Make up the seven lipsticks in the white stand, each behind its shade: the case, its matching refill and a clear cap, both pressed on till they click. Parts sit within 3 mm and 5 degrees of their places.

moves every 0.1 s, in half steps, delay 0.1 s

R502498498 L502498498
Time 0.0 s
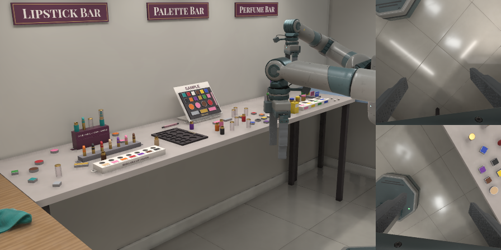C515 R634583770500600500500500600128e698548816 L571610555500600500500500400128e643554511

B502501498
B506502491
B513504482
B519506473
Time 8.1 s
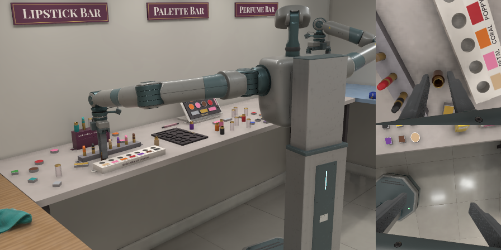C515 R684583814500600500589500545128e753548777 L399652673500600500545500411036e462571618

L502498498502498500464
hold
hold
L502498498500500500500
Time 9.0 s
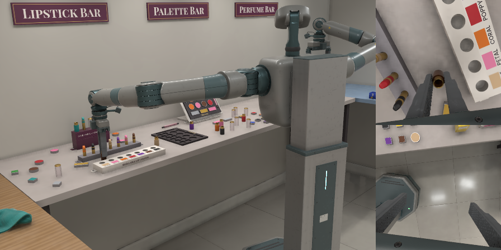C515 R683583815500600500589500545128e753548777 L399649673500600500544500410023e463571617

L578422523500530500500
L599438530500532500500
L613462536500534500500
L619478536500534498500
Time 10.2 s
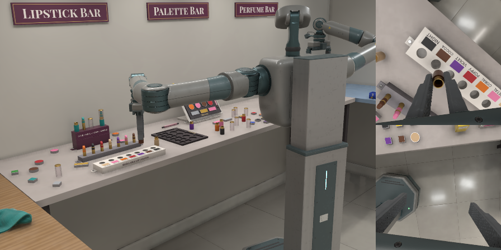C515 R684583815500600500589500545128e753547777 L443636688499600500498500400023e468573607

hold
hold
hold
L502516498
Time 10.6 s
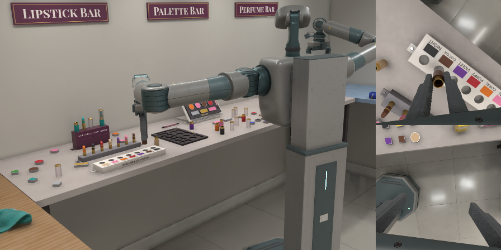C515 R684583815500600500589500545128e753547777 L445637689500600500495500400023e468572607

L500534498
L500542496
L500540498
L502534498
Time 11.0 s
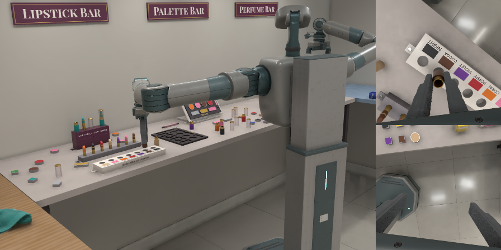C515 R684583815500600500589500545128e753548777 L445642689500600500495500400023e468572607

L502530498
L502528500
L502526498
L502518498
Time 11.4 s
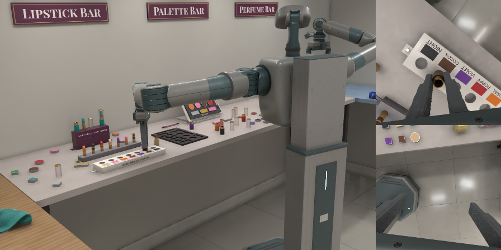C515 R684583815500600500589500545128e753548777 L445647689500600500495500400023e468572607

hold
L500502498
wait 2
L500500498500500500513
hold
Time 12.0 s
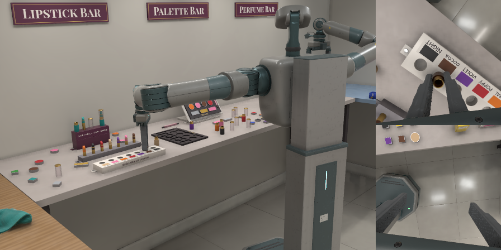C515 R684583815500600500589500545128e753548777 L445649689500600500495500400023e468572607

hold
hold
L502484500
L502462500
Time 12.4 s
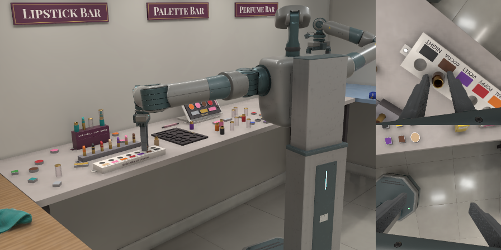C515 R684583815500600500589500545128e753548777 L445649689500600500495500400036e468572607

L502432502500496500500e500502502
L503404506500490500500e495502509
L509394525500480500500e485498524
L518402553500472500500
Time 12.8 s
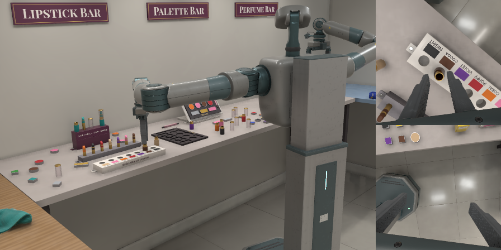C515 R684583815500600500589500545128e753547777 L445639690500600500498500400036e468572607

L526424582500466500500
L532450605500464500500
L535474615500462500500
L538494621500462498500
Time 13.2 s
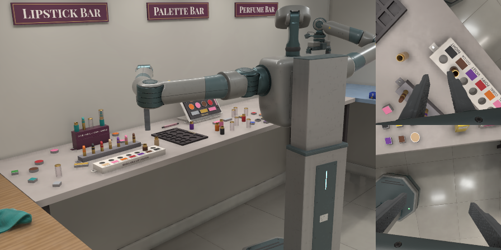C515 R684583815500600500589500545128e753547777 L449627703499600500516500401036e463570617

L537514615500462500500
L534532605500464500500
L526544582502468500500
L518550554502474500500e488498551
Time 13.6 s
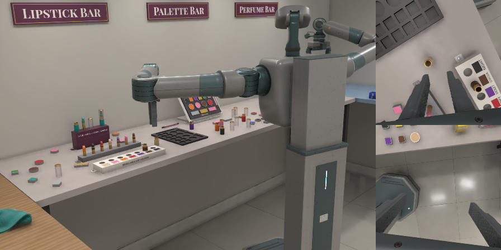C515 R684583815500600500589500545128e753548777 L454630721500600499536499407036e456567634

L511542529502482500500e494496530
Le496498514
hold
L502502500
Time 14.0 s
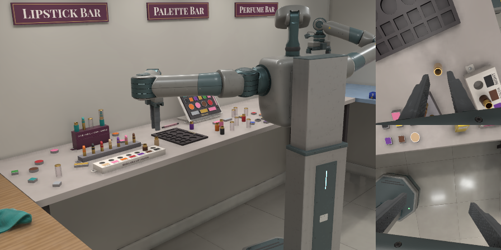C515 R684583815500600500589500545128e753548777 L455636726500600500545500411036e454567641

hold
hold
hold
L500522498
L500544498
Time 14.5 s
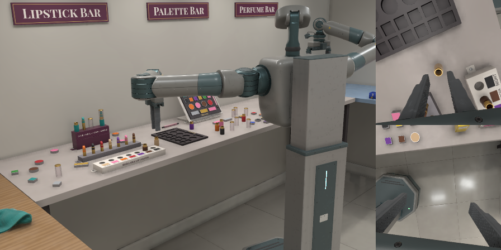C515 R684583815500600500589500545128e753548777 L456636726500600500545500411036e454567641

L500568498
L500578498
L500570498
L500554498
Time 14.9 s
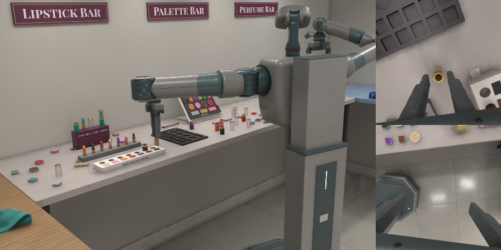C515 R684583815500600500589500545128e753548777 L455647726500600500545500411036e454569642

L500532498
L500516498
hold
hold
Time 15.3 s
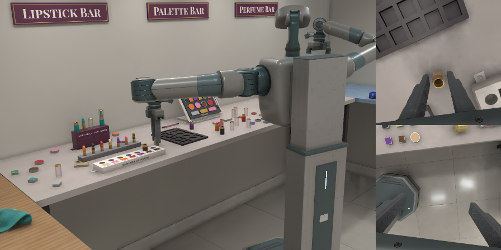C515 R684583815500600500589500545128e753548777 L455652726500600500545500411036e454571642

hold
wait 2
L502498498500500500464
hold
hold
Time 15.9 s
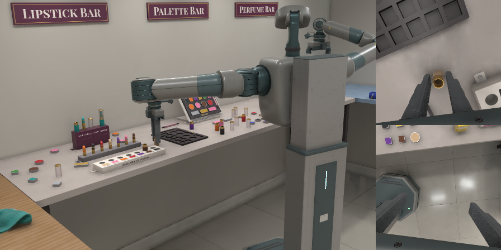C515 R684583815500600500589500545128e753548777 L455652726500600500545500411024e454571642

hold
L500484498
L498458496
L488430480
L471412458
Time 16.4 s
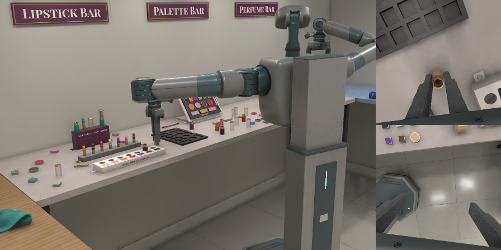C515 R684583815500600500589500545128e753548777 L455650726500600500545500411023e454570642

L452416430
L435434406
L425458390
L418478381
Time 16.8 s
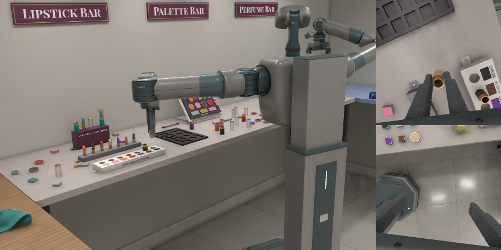C515 R684583815500600500589500545128e753548777 L449638717500600500545500411023e457569632

L416490379
L416496379
L416498379e537512428
L416498377e536514436
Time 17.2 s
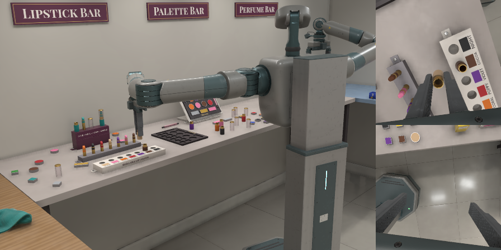C515 R684583814500600500589500545128e753548777 L436635699500600500545500411023e462570618

L416498377e535516442
L416498377
L416500377
L416500377
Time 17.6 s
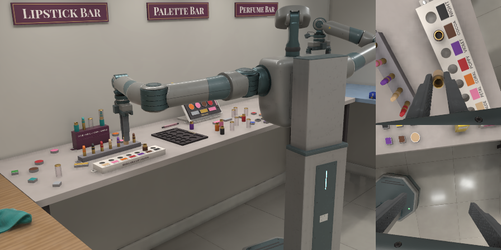C515 R684583815500600500589500545128e753547777 L423635680500600501545500411023e468572608

L418500381
L421502386e512508483
L431508401
L447512421
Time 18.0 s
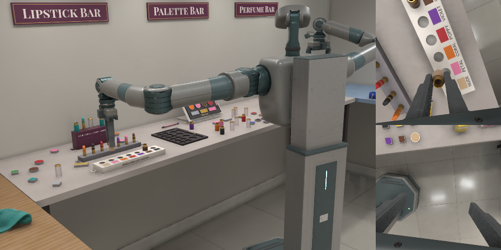C515 R684583814500600500589500545128e753547777 L410636661501600500545500411023e471573603

L464512447
L481508470
hold
hold
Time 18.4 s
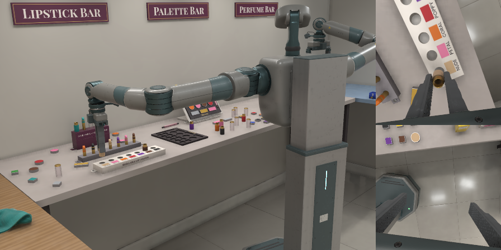C515 R683583814500600500589500545128e753547777 L403638651500600500545500411023e472574602

hold
hold
L502514500
L502528500
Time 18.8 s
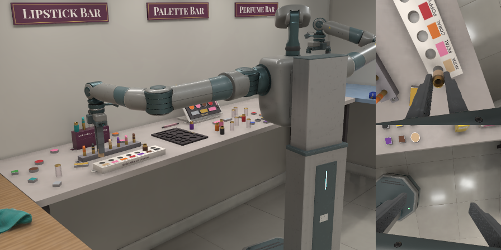C515 R683583815500600500589500545128e753547777 L402638650500600500545500411023e472574602

L502538498
L502536498
L502532498
L502528498
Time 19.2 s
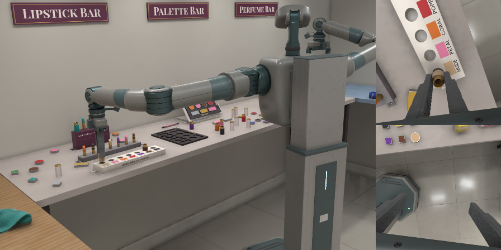C515 R683583815500600500589500545128e753547777 L402644650500600500545500411023e472573602

L502528498
L502526500
L502518500
hold
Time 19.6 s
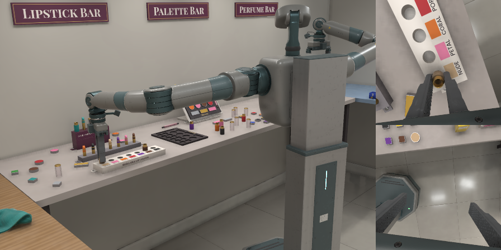C515 R683583815500600500589500545128e753547777 L402649650500600500545500411023e472573602

hold
hold
L502500498500500500513
hold
hold
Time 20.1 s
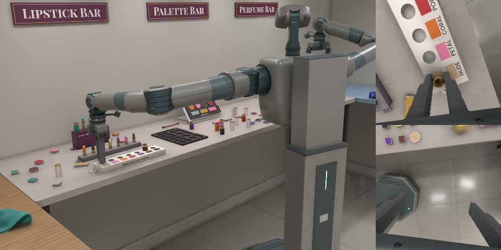C515 R684583815500600500589500545128e753547777 L402649650500600500545500411028e472573602

hold
L502492498
L502468498
L506442503500498500500
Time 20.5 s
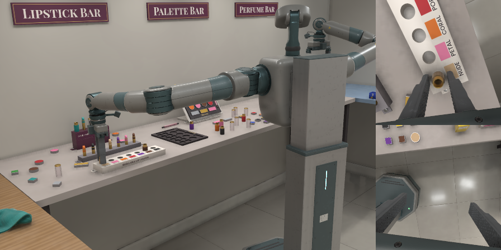C515 R683583815500600500589500545128e753547777 L402649650500600500545500411036e472573602

L528420519500488500500e505502493
L556412541500476500500e507508491
L583428562500468500500
L601450579500464500500
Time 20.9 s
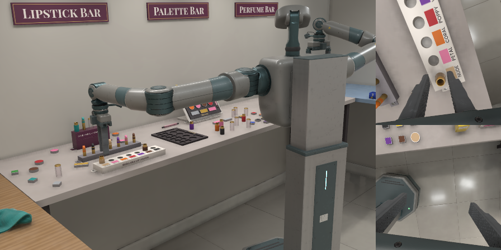C515 R683583814500600500589500545128e753547777 L407638654500600500552500414036e473574601

L612474590500464500500
L615488598500464498500
L617496603500462498500e485498520
L614498604500462498500e478496530
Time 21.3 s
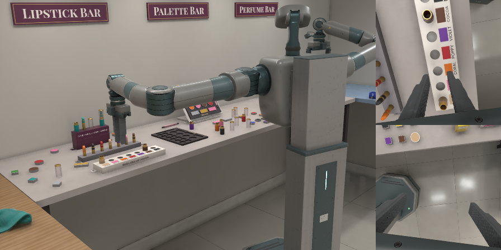C515 R684583815500600500589500545128e753547777 L423633668499600499567500426036e474573600

L614498608502462498500e473496539
L612500610502462498500e468494551
L609500614502462498500
L605500615502462498500
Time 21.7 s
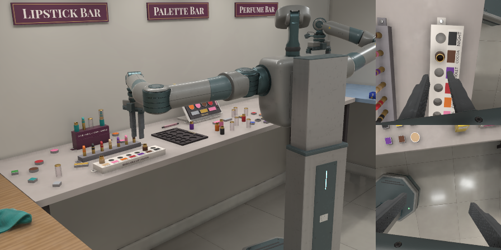C515 R684583815500600500589500545128e753547777 L440633686499600500581501442036e470573605

L603500617500464498500
L601500619500464498500
L596498620502462498500
L594498622502462498500
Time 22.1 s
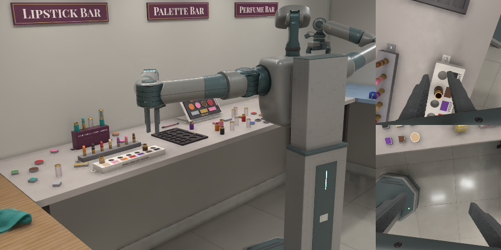C515 R684583815500600500589500545128e753547777 L456633705499600499591500459036e462570618

L590500624502462498500
L588500625502462498500
L585500627500462498500e470478649
L581498631502462498500e479478657
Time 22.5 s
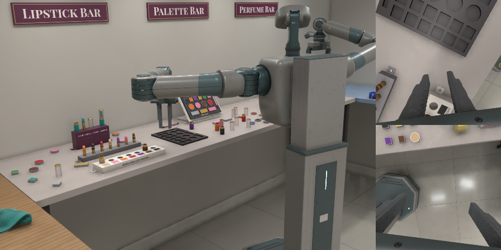C515 R684583815500600500589500545128e753547777 L469633725500600499598500479036e455567639

L577498632502462500500e487478658
L575498634502462500500e497482661
L572498636502464500500e507484662
L568498637502464500500e517484661
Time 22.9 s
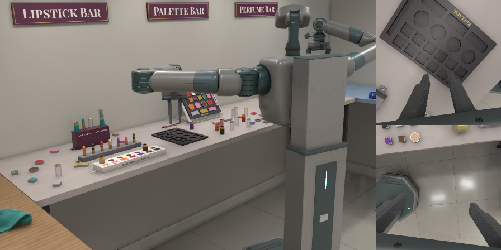C515 R684583815500600500589500545128e753547777 L481633746500600500600500500036e452564663

L564498637500464500500
L562498638502462500500
L558498640502462500500
L556500640502462500500
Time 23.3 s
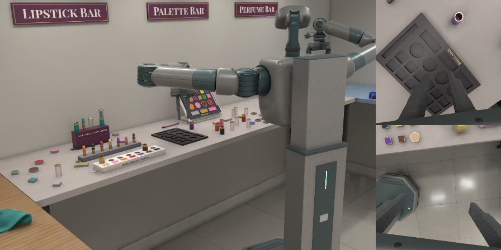C515 R684584815500600500589500545128e753548777 L491633768500600499598500520036e455562689

L550504635502464500500
L545508626502468500500
L534512603502474500500
L523516575502480500500
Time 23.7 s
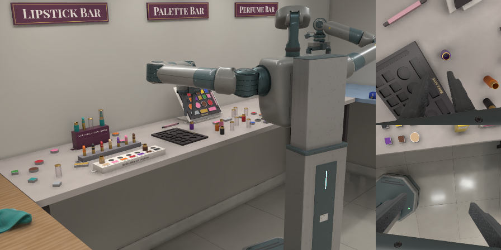C515 R684584815500600500589500545128e753548777 L499634790500600499592500538036e463562711

L513514544502486500500
hold
hold
hold
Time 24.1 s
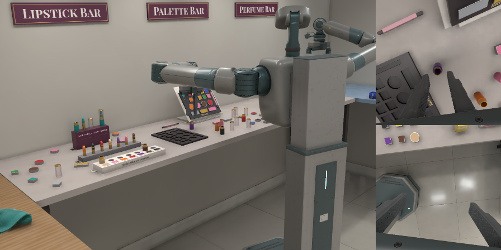C515 R684584815500600500589500545128e753548777 L501636798500600499589500545036e467563720

hold
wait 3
L497498496
hold
L497498496
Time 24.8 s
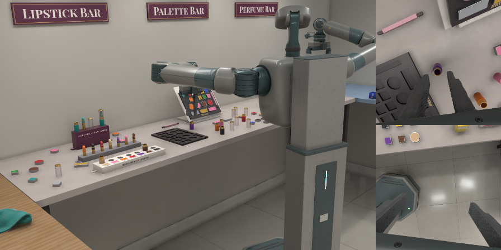C515 R684584815500600500589500545128e753548777 L501636798500600500589500546036e467563720

hold
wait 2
L498520496
L498544498e502518504
L498570498
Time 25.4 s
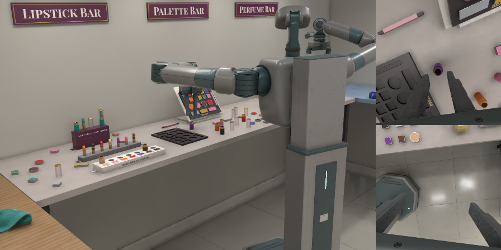C515 R684584815500600500589500545128e753548777 L501637798500600500589500545036e467563719

L496578498
L498572496
L498554498
L498532498
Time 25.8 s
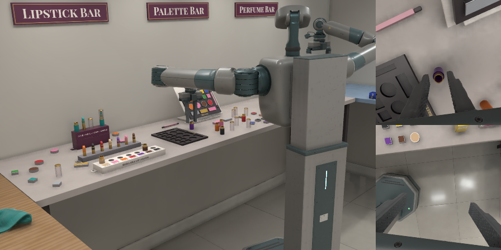C515 R684584815500600500589500545128e753548777 L500648797500600499589500546036e467568720

hold
hold
hold
L500500496
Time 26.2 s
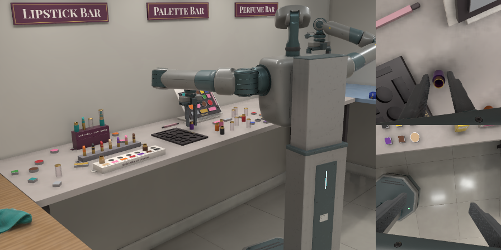C515 R684584815500600500589500545128e753548777 L500652798500600499589500546036e467571720

hold
L500498496502500500464
hold
L498498498
hold
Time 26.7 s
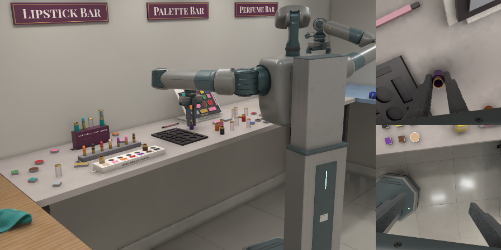C515 R684584815500600500589500545128e753548777 L500652797500600500589500546024e467571720

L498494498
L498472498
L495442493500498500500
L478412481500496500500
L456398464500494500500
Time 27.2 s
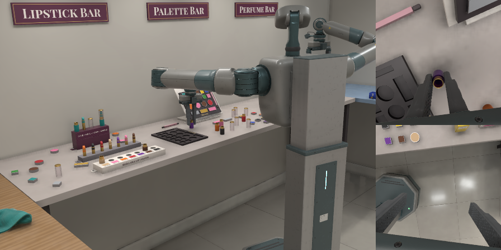C515 R684584815500600500589500545128e753548777 L500649797500600500589500546024e467569719

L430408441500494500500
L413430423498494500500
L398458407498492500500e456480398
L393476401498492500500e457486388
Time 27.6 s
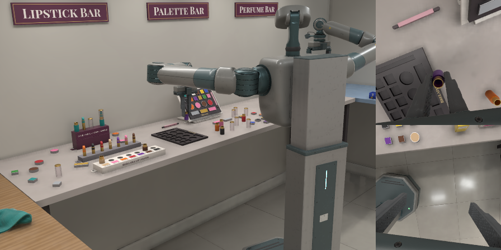C515 R684584815500600500589500545128e753548777 L491635790499600501588500548024e462563710

L396490395500492500500
L398494389500492500500
L403498386500492500500
L405498382498492500500
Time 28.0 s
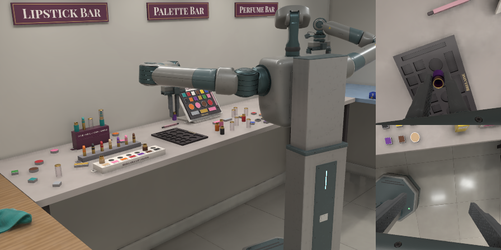C515 R684584815500600500589500545128e753548777 L475632774500600500585500552024e455561691

L410498378498492500500
L416498375498492500500
L421500370500492500500
L425500368500494500500
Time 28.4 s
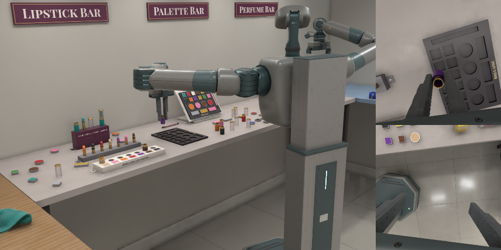C515 R684583815500600500589500545128e753548777 L461632755500600500583500556024e452563671

L432500365500494500500
L436498363500492500500
L442498360498492500500
L448498359498492500500
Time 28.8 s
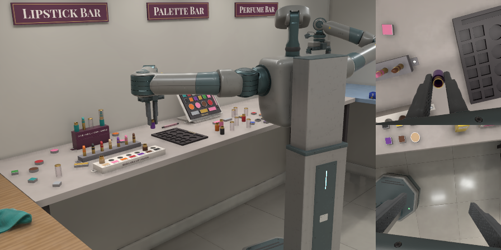C515 R684583815500600500589500545128e753548777 L449632735500600501581500559024e453566649

L455498358498492500500
L459498356500492500500
L465500353500492500500
L469502353500492500500
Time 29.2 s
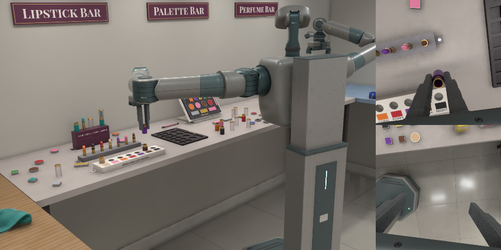C515 R684583815500600500589500545128e753548777 L442632712500600500578500562024e458569629

Re498496502 L475508358e554522390
L481514371498494502500e552522405
L488524398498494502500e543522429
L494532429
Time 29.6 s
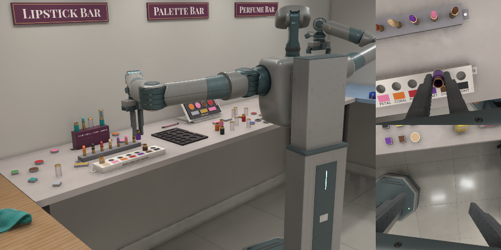C515 R684583814500600500589500545128e753547777 L437633690500600501576500565024e467572610

L497524459
hold
L501504492
hold
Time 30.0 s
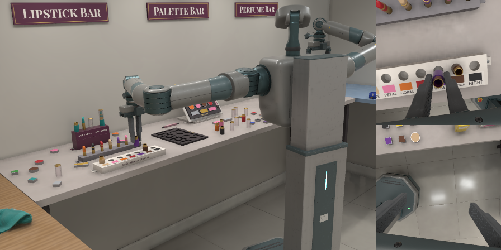C515 R684583815500600500589500545128e753547777 L436637681500600500575500567024e471574604

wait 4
L502498500
hold
hold
L502516500
L502532500
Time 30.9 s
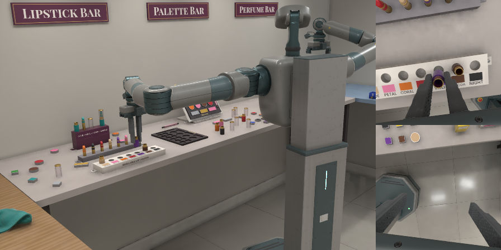C515 R684583815500600500589500545128e753547777 L436638681500600500574501567024e471574604

L502542500
L502540498
L502534498
L502530498
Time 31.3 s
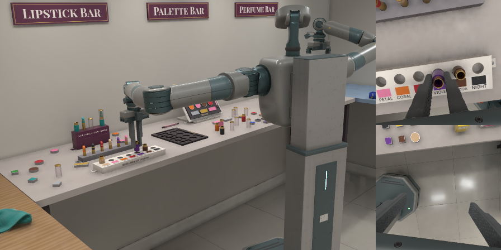C515 R684583815500600500589500545128e753547777 L436644681500600500574501567024e471573604

L502526498
L502524498
L502518498
hold
